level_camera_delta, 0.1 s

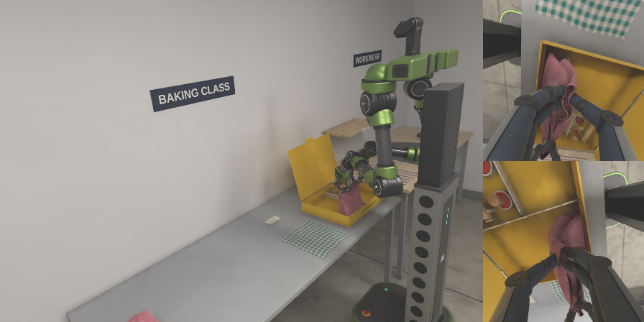R 623 836 1843, -13 99 -7, 54 1 -84, 0, tips 0 -12 146, 12 5 147, -12 3 147. L 518 838 1746, 8 99 12, -79 -1 61, 1, tips 0 14 145, 12 -5 146, -12 -4 147. Base. Camera 1040, -3 32 95, 99 10 0

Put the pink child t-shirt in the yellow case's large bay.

R481502521500500499500t500525487i500481490m500482490 L480503521500500499499t500475487i500518490m500519490 B500500500
